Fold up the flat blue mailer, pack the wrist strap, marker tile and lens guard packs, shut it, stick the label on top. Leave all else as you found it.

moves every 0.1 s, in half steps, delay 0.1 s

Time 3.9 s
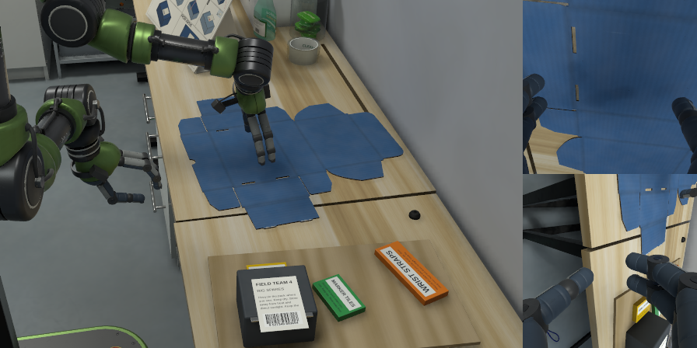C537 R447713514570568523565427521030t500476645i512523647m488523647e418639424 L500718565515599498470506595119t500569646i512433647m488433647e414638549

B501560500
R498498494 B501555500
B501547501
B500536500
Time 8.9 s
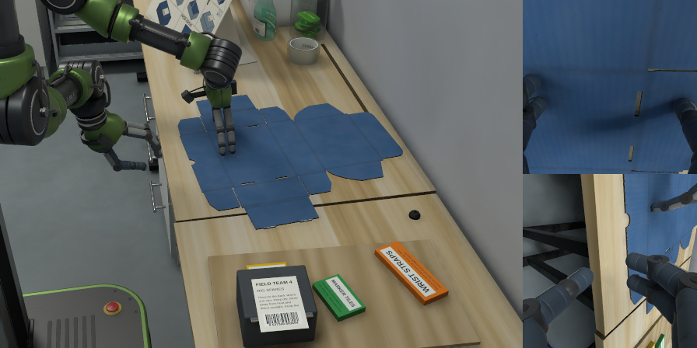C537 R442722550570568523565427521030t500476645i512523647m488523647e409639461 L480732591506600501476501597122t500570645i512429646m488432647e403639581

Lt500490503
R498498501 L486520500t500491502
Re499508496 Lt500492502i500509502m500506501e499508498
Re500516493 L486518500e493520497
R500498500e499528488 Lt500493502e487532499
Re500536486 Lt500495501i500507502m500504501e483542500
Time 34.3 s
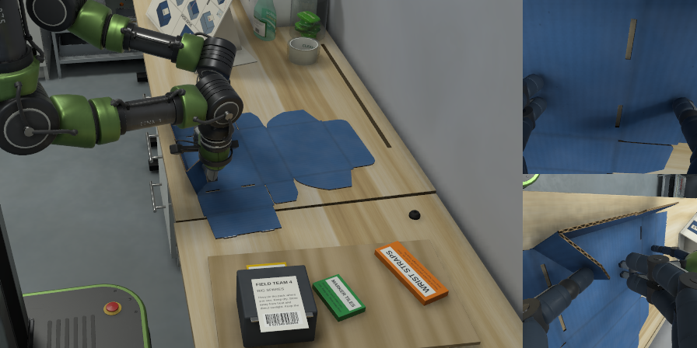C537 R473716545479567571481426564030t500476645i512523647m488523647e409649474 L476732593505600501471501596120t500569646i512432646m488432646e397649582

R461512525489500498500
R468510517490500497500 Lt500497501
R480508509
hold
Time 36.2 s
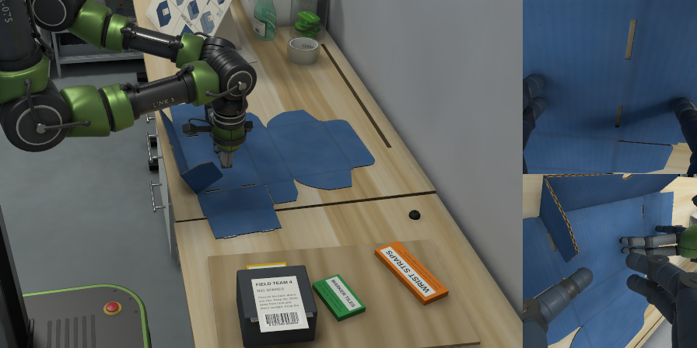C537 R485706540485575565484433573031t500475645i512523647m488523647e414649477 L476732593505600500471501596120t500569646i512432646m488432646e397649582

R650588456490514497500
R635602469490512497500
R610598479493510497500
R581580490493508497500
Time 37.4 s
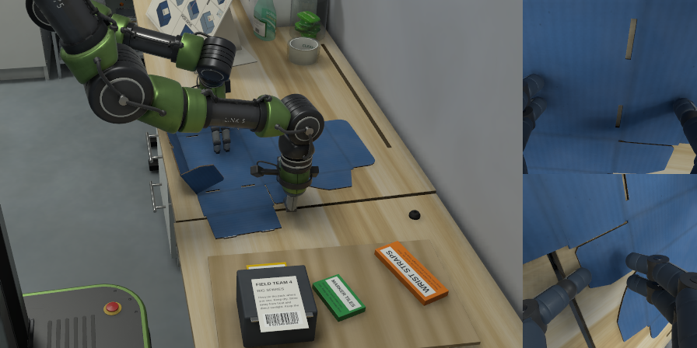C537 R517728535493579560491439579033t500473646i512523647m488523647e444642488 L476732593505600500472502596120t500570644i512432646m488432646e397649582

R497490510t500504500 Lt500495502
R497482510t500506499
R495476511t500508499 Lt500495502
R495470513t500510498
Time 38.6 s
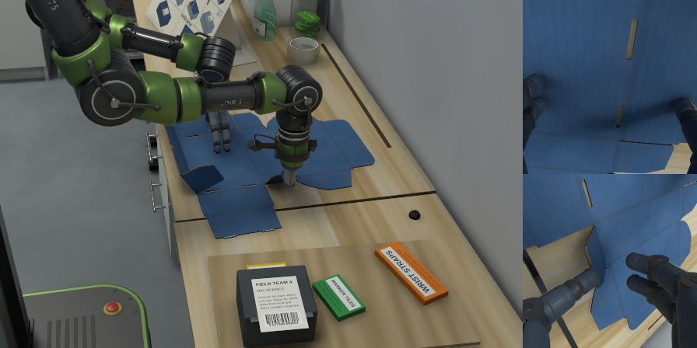C537 R515716540493580560490440579022t500484643i512523647m488523647e441643488 L476732592506600500472501596120t500570646i512432646m488432646e397649582

Rt500495503 Li500506503
Rt500491504
R499508498t500488505
R506508484t500486505
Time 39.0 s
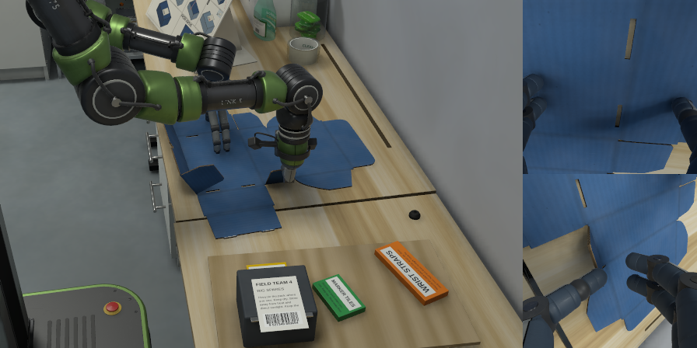C537 R516716541493579560491439579018t500488642i512523647m488523647e441643488 L476732593505600501471501596120t500569646i512432646m488432646e397649582

R511524468t500485505 Lt500495501
R514560454t500487503
R512582455t500492501
R507572475t500500499
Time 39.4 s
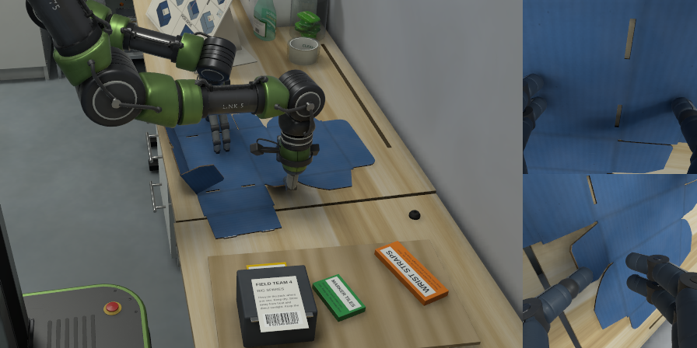C537 R517719537493579561491439579033t500473647i512523647m488523647e441643487 L476732593505600500472501596120t500569646i512431647m488432646e397649582

R500542500t500504499
R494508516t500505499 Li500508502
R491482526
R490464534497500500500
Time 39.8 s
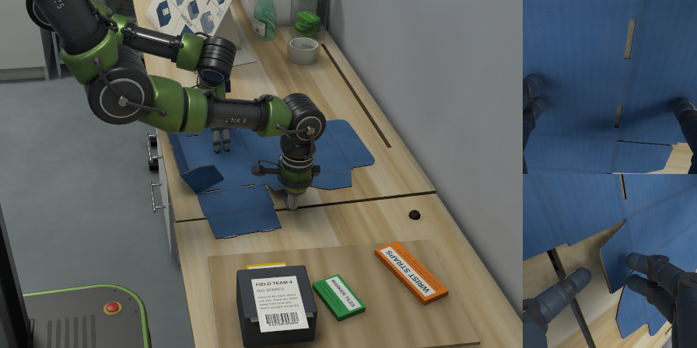C537 R517727535493579561491439578032t500474646i512523647m488523647e444642487 L476732593505600500472501596120t500569645i512431646m488432646e397649582

R488456542 Li500508503
R484456553497500500500
R481460563 Lt500496501
R479470571497500500500
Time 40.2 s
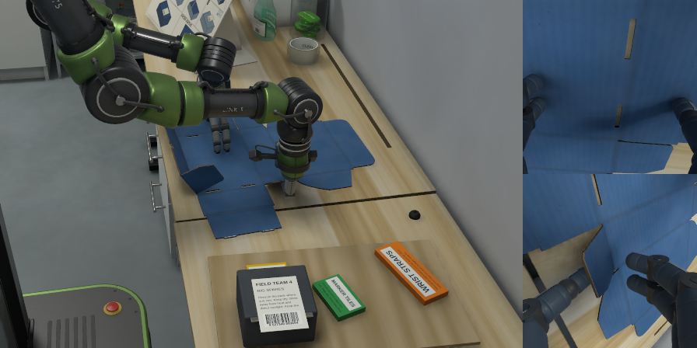C537 R516722541493580560491440579031t500475646i512523647m488523647e442643489 L476732593505600501472501596120t500569645i512431646m488432646e397649582

R478482577 Lt500496502
R478496579497500500500
R478510577 Li500508504
R479524571497500502500
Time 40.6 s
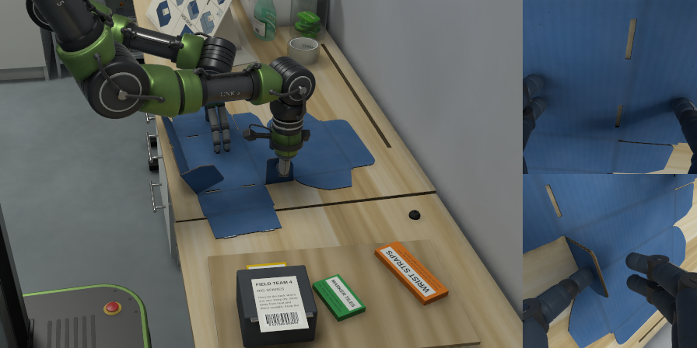C537 R513718551493581559490441580031t500475646i512523647m488523647e441642492 L476732593505600500472501596120t500569646i512432646m488432646e397649582

R482536561t500501499
R486544549497500500500 Li500508503
R490538534498496497500
R500506510499488491500 Lt500496501
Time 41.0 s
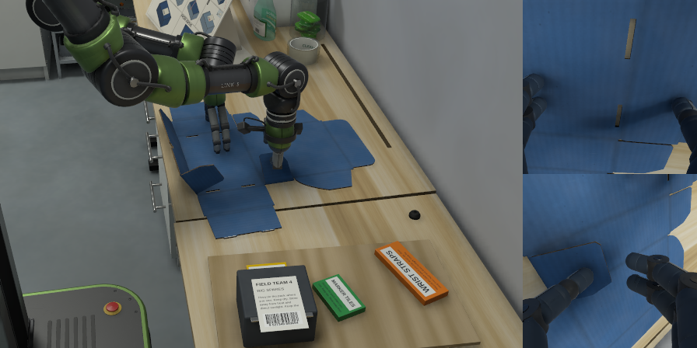C537 R510722561493582557491442581030t500476645i512523647m488523647e444640498 L476732593505600500472501596120t500569646i512432647m488432646e397649582

R508474484496482488500
R517456458493484490500 Li500509502
R520458442490492492500t500500501
R522472433487496495500
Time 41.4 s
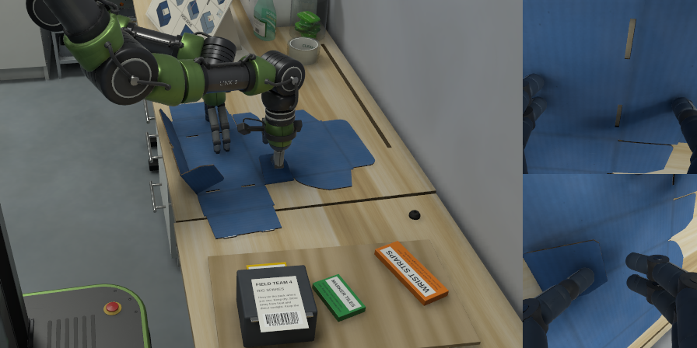C537 R510721561493583556482444581030t500477645i512523647m488523647e443641498 L476732593505600500472501596120t500569646i512432647m488432646e397649582

R519486440485500496500
R513496456
Rt500499500
hold
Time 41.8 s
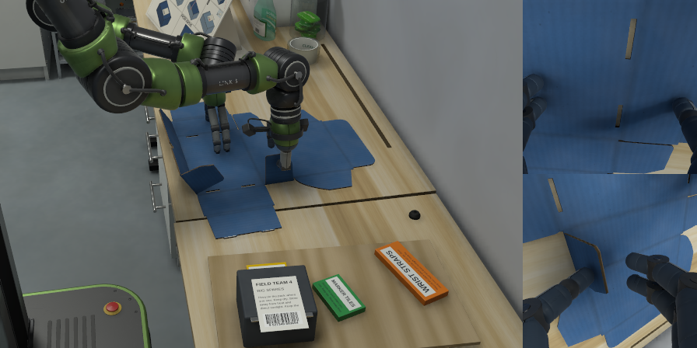C537 R513718552494587550480450584030t500476646i512523647m488523647e441642495 L476732593505600500472501596120t500569645i512432646m488432646e397649582

R502500499
hold
hold
R504506502476492490500t500505500i500495500m500495500
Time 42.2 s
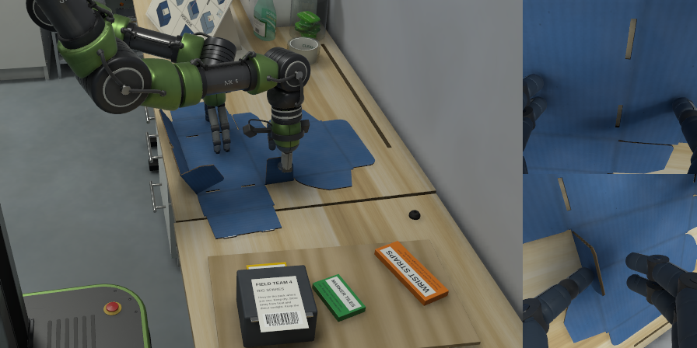C537 R513718551495587549480451585031t500476646i512523647m488523647e441642494 L476732593505600500472501596120t500569645i512432646m488432646e397649582

R508512504456484482500 Li500509504
R511518505449486480500t500506500i500495500m500495500
R511524502457490484500t500506500i500495500m500495500
R510522498473496490500t500506500i500495500m500495500
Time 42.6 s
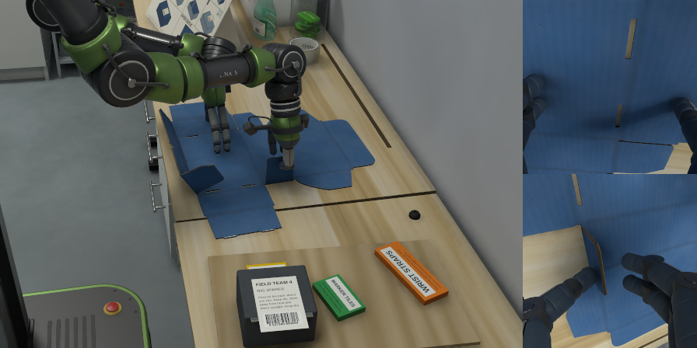C537 R514719551498594534473467590021t500480646i512519647m488519647e443641499 L476732593505600500472501596120t500569645i512432647m488432646e397649582

R509518496t500506500i500495500m500495500 Li500510503
R507514495493500497500t500506500i500495500m500495500
R505512497t500506500i500495500m500495500
R504510495t500506500i500495500m500495500
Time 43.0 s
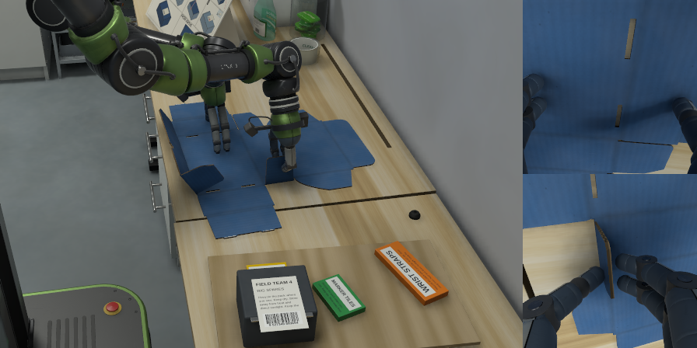C537 R516722550502597523470479593009t500487646i512513647m488513647e445638503 L476732593505600500472501596120t500569646i512432647m488432646e397649582

R505508497t500506500i500494500m500494500 Lt500496501
Rt500501500i500494500m500494500
R502504499t500503499i500497499m500497499
R496500498501500494500t500507496i500495497m500495497
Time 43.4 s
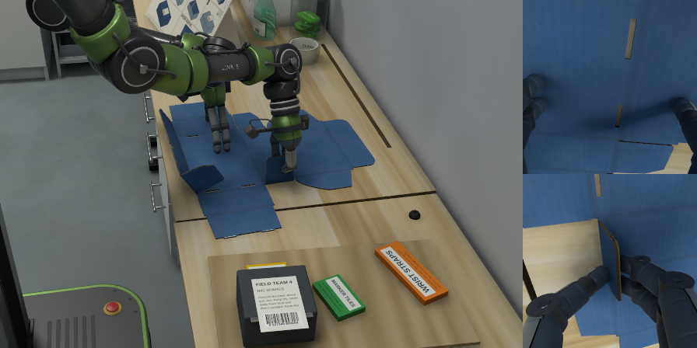C537 R516723549502597522470479593000t500492646i512509648m488509648e446638503 L476732593505600500472501596120t500569645i512432647m488432646e397649582

R489496498504500488500t500511494i500494496m500494496
R479490495507500478500i500493496m500493496
R467484491509500471500t500509496
R458482488512500465500
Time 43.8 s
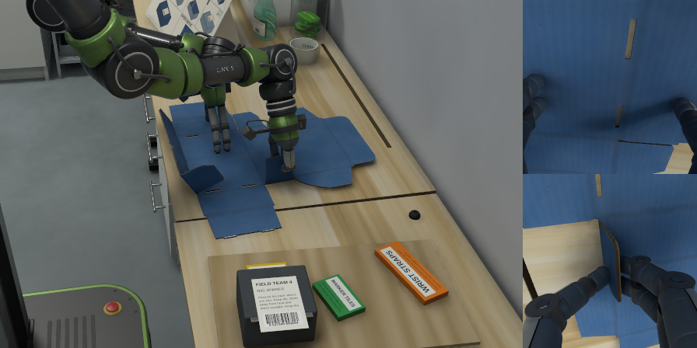C537 R515723549507597523469480593000t500493645i512509647m488509647e442640501 L476732593505600500472501596120t500569645i512432647m488432646e397649582

R448482485511500460500 Lt500496502
R441488483513500459500
R437494481512500462500
R436504479511500468500 Li500510502
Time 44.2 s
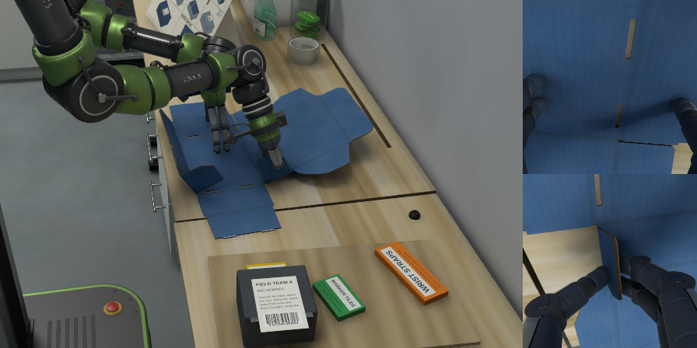C537 R510720548526592529465481592000t500493645i512509647m488509646e428646491 L476732593505600500472501596120t500569646i512432647m488432646e397649582

R436512479509498474500
R443522481
R448528482502500496500 Li500510503
R459532487499500506500
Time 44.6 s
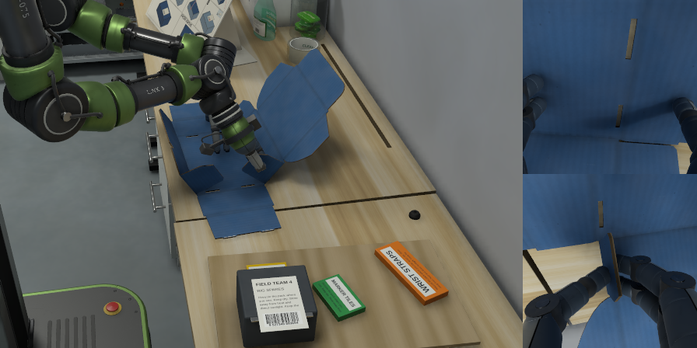C537 R502720545540585534462482591000t500493645i512509647m488508646e416649481 L476732592505600501472501596120t500569646i512432646m488432646e397649582

R468532489495500511500 Lt500495501i500510504
R477528492495500513500
R484524494495500513500
hold
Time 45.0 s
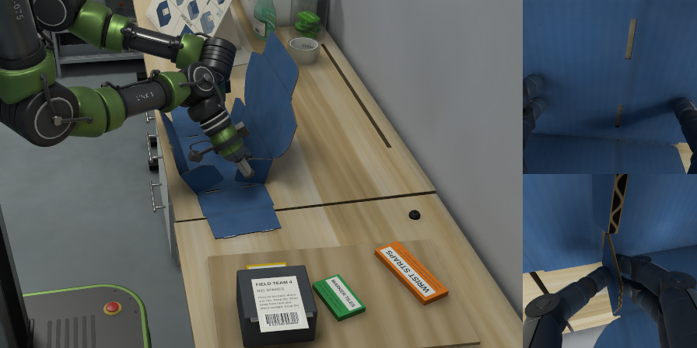C537 R496724543538587533463482591000t500494645i512509647m488509646e414649479 L476732593505600501472501596120t500569645i512432646m488432646e397649582

R496512498499500508500t500507497i500491496
Li500511504
hold
hold
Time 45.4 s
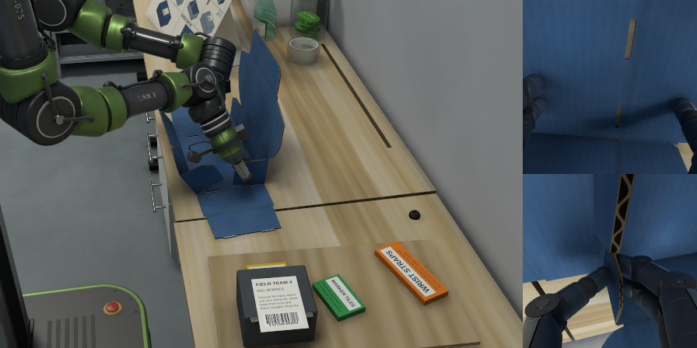C537 R495725543535588532464481591000t500494644i512509647m488509646e415649480 L476732593505600500472501596120t500569645i512431646m488432646e397649582

hold
R493516497501500492500t500513493i500485493m500487494 L496520498t500490500i500512501m500509500
R490524497505500482500t500522487i500478488m500480490 L496514498t500487500i500513500m500513500
R488530496507500475500t500524486i500476487m500478489 L496508498t500486501m500512500
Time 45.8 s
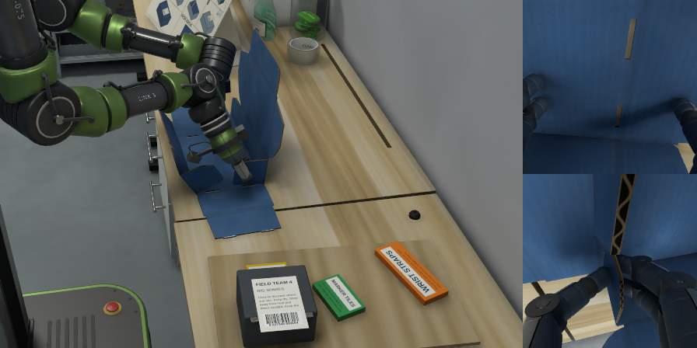C537 R495726543536588532463481591000t500495644i512509647m488509646e414649480 L476732593505600500472501596117t500568644i512432646m488436646e397649582

R488532496508500473500 L496502501t500484502i500516502m500514501
R492528499507500478500 L495498503t500485501i500517502m500515501
R494524499t500524485i500477488 L496492505t500487501i500517502m500515501
L495472513t500488500i500515501m500513500
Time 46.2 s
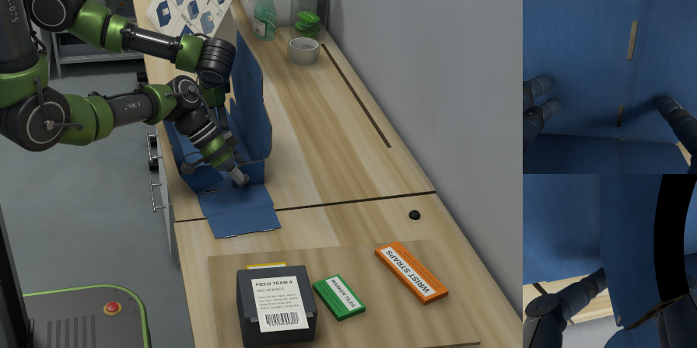C537 R494727543548580536461483590000t500496643i512509646m488509646e411649476 L476731592505600502472500596089t500551646i512441646m488449646e397649582

L493452525503504498500t500489500i500514501m500512500
L489450550502520486500t500489500i500512500m500512500
L481462574502540472500t500488500i500512500m500512500
L479478595502556462500t500488500i500512500m500512500
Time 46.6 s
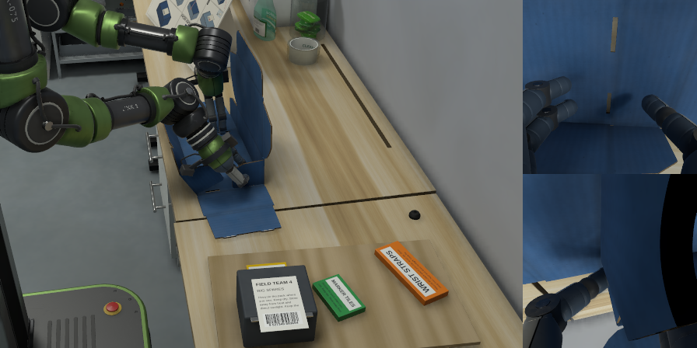C537 R494727543549579537461482590000t500496643i512509646m488509646e410649475 L475725596508600503476499597059t500537646i512458647m488464646e393649582

L482484603505566455500t500489500i500512500m500511500
L497490600506568449500t500494500i500512500m500505500
L515496587505566448500t500497500i500505500m500504500
L544502569504562443500i500505500
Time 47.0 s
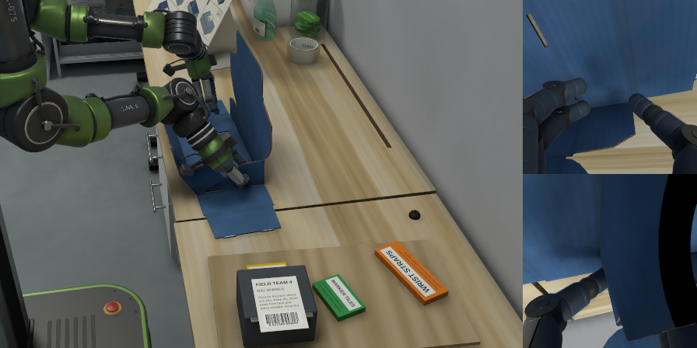C537 R494727543549579537461482590000t500496643i512509646m488509646e410649475 L473723611530595497509500600036t500526646i512472647m488474646e375649581

L568508548506556442500t500490497i500506499m500507499
L575508509504542451500t500499500i500503500m500501500
L567506470505528465500t500502500m500499500
L549504441502516479500
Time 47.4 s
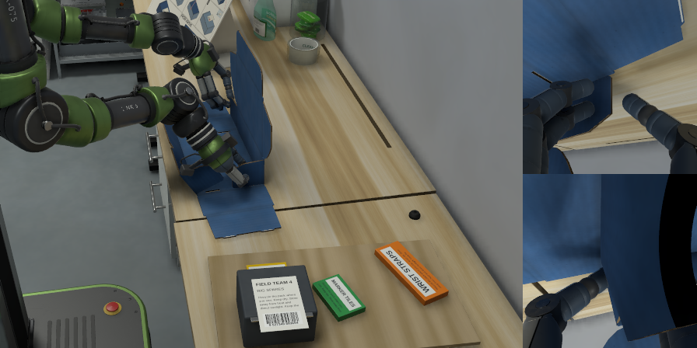C537 R494727543549579537461482590000t500496643i512509646m488509646e410649475 L483724617552584487535493593027t500522645i512477646m488478646e372648577

L528504432
L497502443t500499500
L469502463501500504500
L452498473504498534500
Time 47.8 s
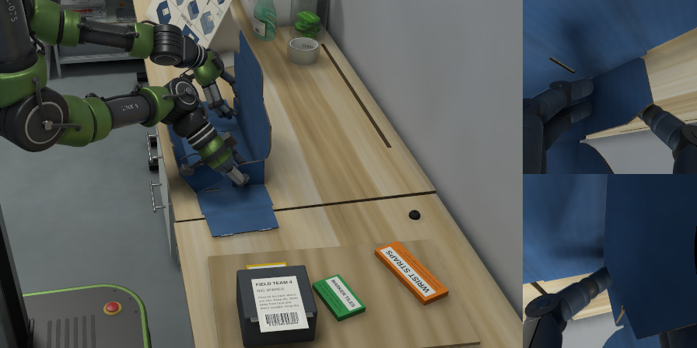C537 R494727543549579537461482590000t500496643i512510646m488509646e410649475 L486724608557581485539490591033t500526646i512476647m488476646e372648579

L449494472505492560500
L454490459486470556500
L461488444465444537500
L474488435447430518500t500498499
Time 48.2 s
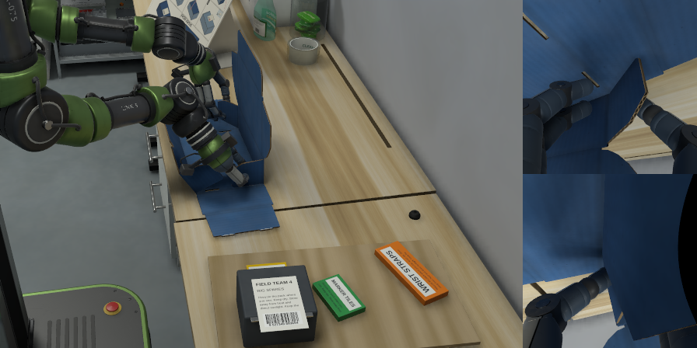C537 R494727543549579537461482590000t500496643i512510646m488509646e411649475 L479724604538592487533499594033t500526646i512476647m488476646e370648580

L486488432438430509500
L503488434435442504500
L515490438438456502500t500498500
L528492446446474504500t500496499
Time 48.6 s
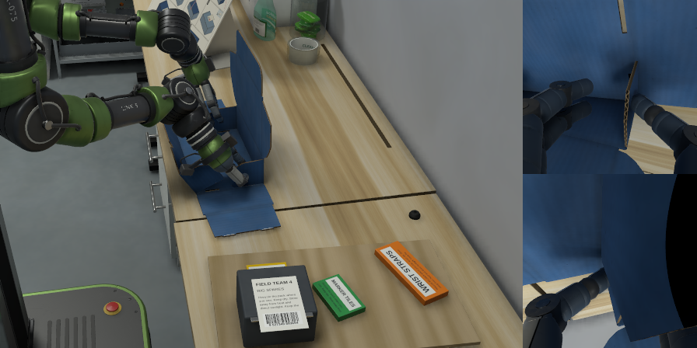C537 R494727543549579537461482590000t500496643i512510646m488509646e410649475 L476722593540588473499530595035t500529646i512476647m488476646e371648581

L538494449455490502500t500491499
L543496460467502501500t500492499
L544496472477504499500
L541498481
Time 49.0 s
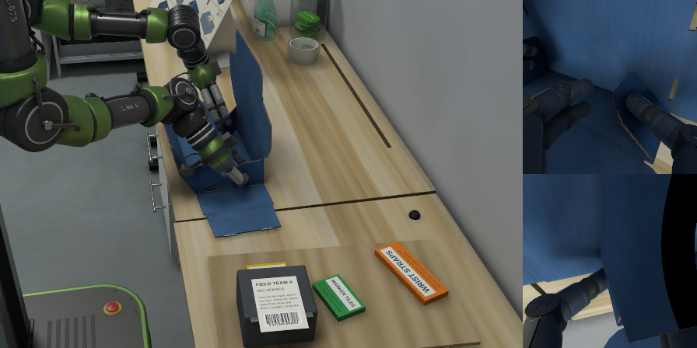C537 R494727543549579537461482590000t500496643i512510646m488509646e410649475 L481721586541580456492551586030t500523645i512476647m488476646e376649581

L535500487493502500500
L526500492t500499500
L515500497500500500500t500501500
L486502505508498501500
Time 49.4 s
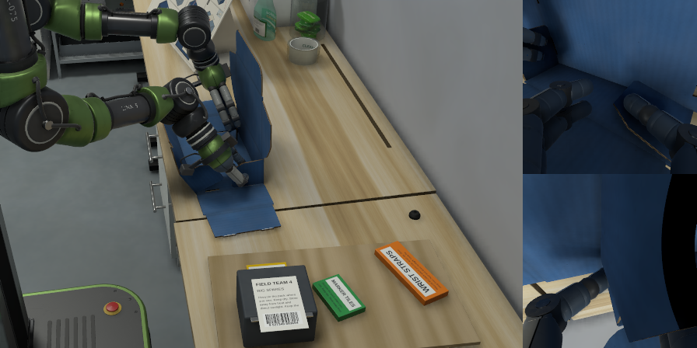C537 R494727543549579537461482590000t500496643i512510646m488509646e410649475 L486720584541578453493555584029t500522645i512476647m488476646e381649582

L462504515519494506500t500502500
L449508536531490513500t500502500
L452516553542486517500t500502500
L471530567548484520500t500502500
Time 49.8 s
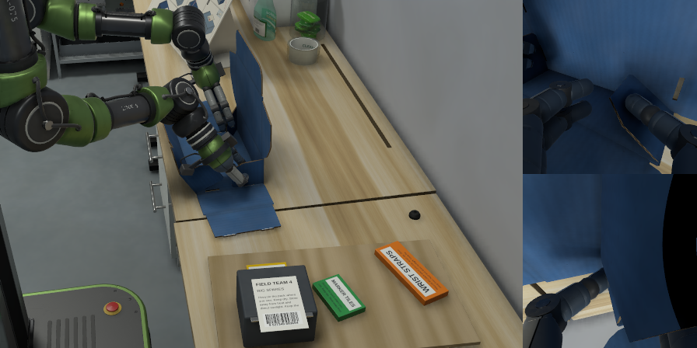C537 R494727543549579537461482590000t500496643i512510646m488509646e410649475 L481721587539584462489546588030t500524645i512476647m488476646e378649582

L487546568548484520500
L499544550538488515500
L502536530
hold
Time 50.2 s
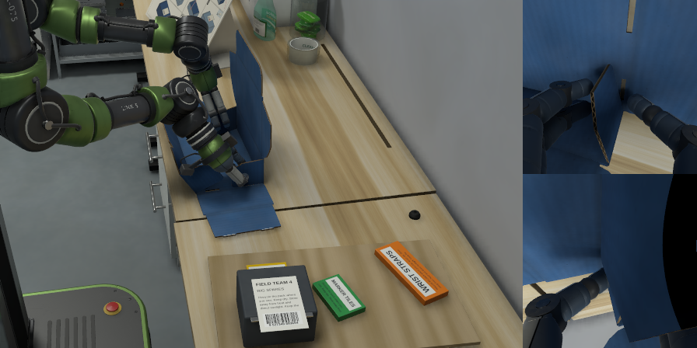C537 R494727543549579537461482590000t500496643i512510646m488509646e411649475 L479727596533593485478523595032t500525645i512476647m488476646e381649582

hold
hold
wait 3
L503502500
L503504500
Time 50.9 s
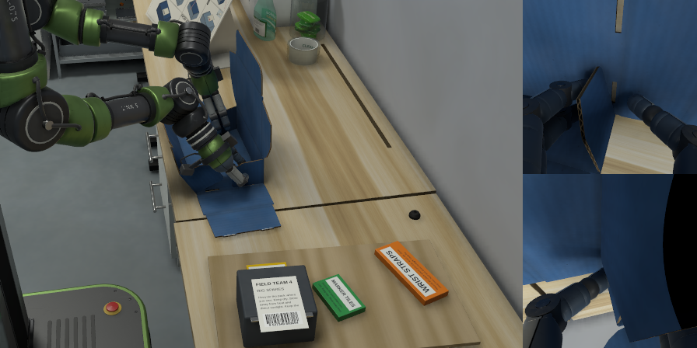C537 R494727543549579537461482590000t500496642i512510646m488509646e411649475 L479729597532594488477520595032t500525645i512476647m488476646e382649583

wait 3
L502500499
hold
hold
R499516496497500507500 L501504502499500506500t500496500i500505500m500504500
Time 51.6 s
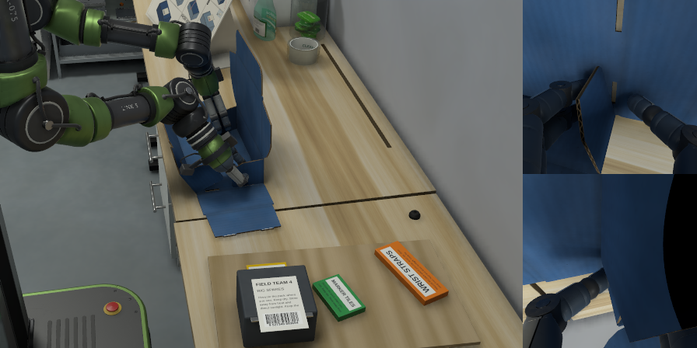C537 R494727543549579537461482590000t500496642i512510646m488509646e411649475 L479730598532594488477520595032t500525645i512476647m488476646e383649583

R502510499497500510500 L501506504498500511500
R503506500496500512500 L502508506t500496500i500505500m500504500
R504502502496500512500 L501510504t500496500i500505500m500504500
R504500502 L500512500498500504500i500505500m500504500
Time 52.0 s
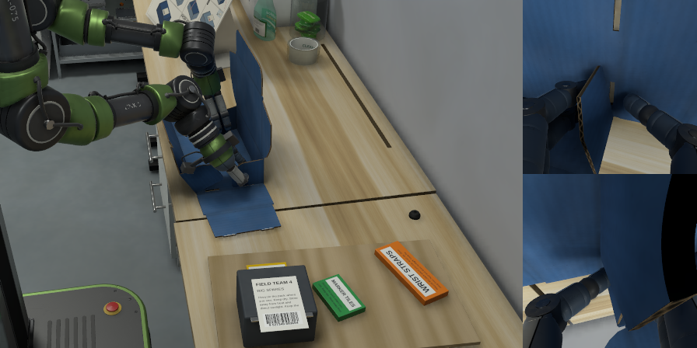C537 R494727543546581536461481590000t500496643i512510646m488509646e411649476 L479730598528595487476520595023t500521645i512481647m488480646e385649583

L499514498t500497501i500505500m500504500
L499518498t500497501i500505500m500504500
R503504500 L499524496i500505500m500504500
L499528496t500497501i500505500m500504500
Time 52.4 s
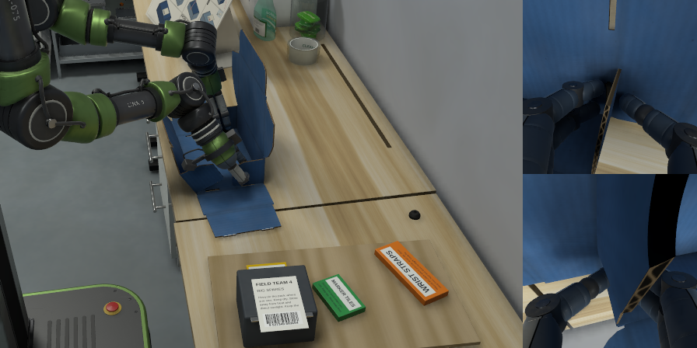C537 R494727544544582536462481590000t500496643i512510647m488509646e412649477 L479730599527595487476520595014t500517644i512487647m488485646e386649583

L500532493i500505500m500504500
Lt500498501i500505500m500504500
Lt500499502i500503500m500504500
Lt500500502i500499500m500504500
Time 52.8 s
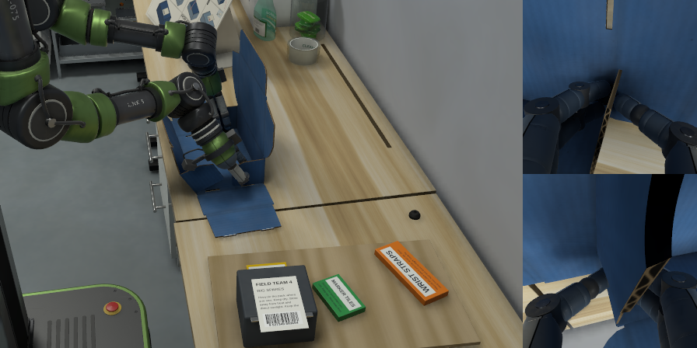C537 R494727544544582536462481590000t500496643i512510647m488509646e412649477 L479731599528595488476519595005t500512643i512492646m488489646e386649583

R503506500498500501500 L498530494t500500502m500504500
Lt500500502m500505500
Lt500504502m500501500
Lt500495498i500507498m500508496
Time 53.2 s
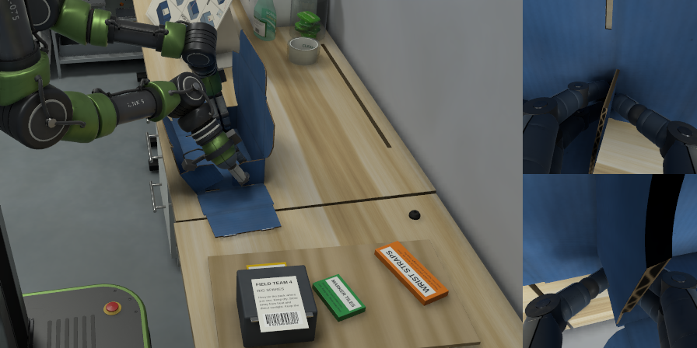C537 R494727544544583536462481590000t500496643i512510647m488509646e412649477 L479731599528595487476519595002t500510643i512491646m488492647e387649583

Rt500522487i500478489m500479490 Lt500485493i500515494m500516492
R503502500t500511495i500489496m500490496 Lt500478488i500520491m500521488
R503500500t500499500i500500501m500499500
R502498503t500498500i500502500m500501500
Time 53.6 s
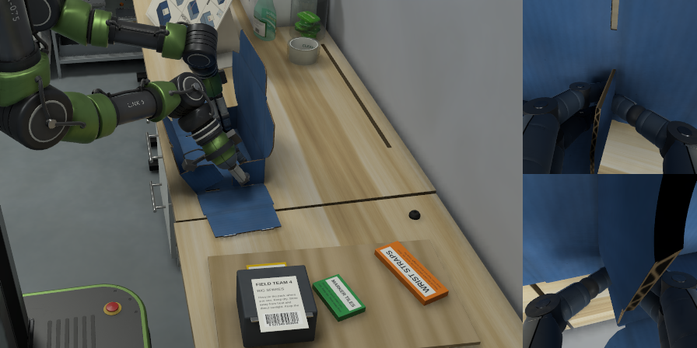C537 R494727543544583536462481590000t500496643i512510647m488510646e412649477 L480732598528595486476520595000t500508641i512494643m488494645e387649583

R501498504t500497500i500503500m500502500 Li500517493
R500496507t500497499i500504499m500503499
R499490506t500490501i500508500m500509500
R501474504499500506500t500484502i500510500m500511500
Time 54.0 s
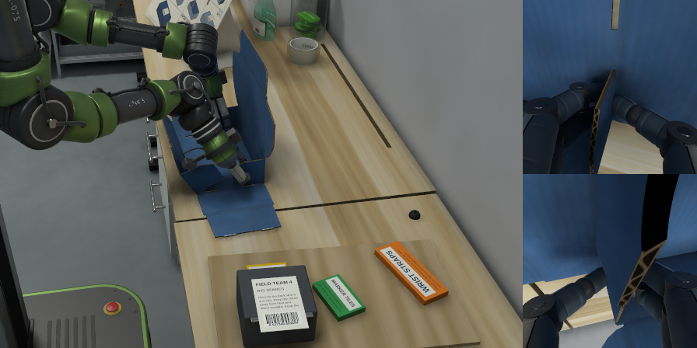C537 R494726544543583535462481591005t500492643i512514647m488512646e412649477 L480732598528595486476521595000t500508641i512494643m488494645e387649583

R502452503498498511500i500508500
R504428499496498522500
R503408498495496531500
R507416478502494540500
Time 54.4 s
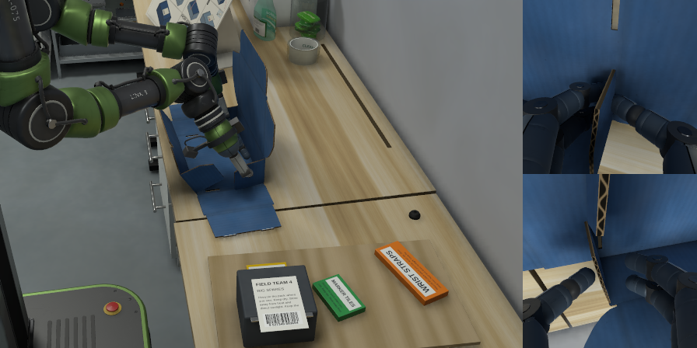C537 R494719544538586535463480591028t500477645i512523647m488522646e412649477 L480732598528595486476521595000t500508641i512494643m488494645e387649583

R510444449516490550500
R516476418529490555500
R519496401539488558500
R523506393541488559500
